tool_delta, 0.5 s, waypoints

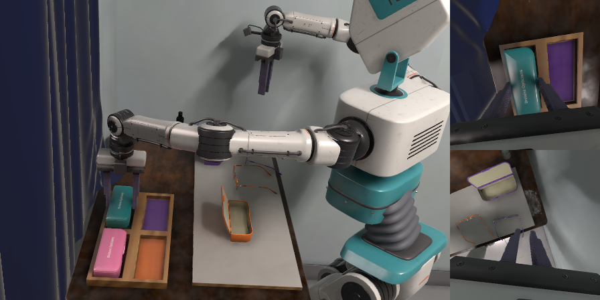R 204 693 1727, 0 100 0, 44 0 90, 24. L -213 893 1261, 0 100 0, 100 0 4, 64. Base. Camera 940, 5 48 88, 100 -10 0

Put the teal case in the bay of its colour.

R500500500 L501500512501499500490 B500500500
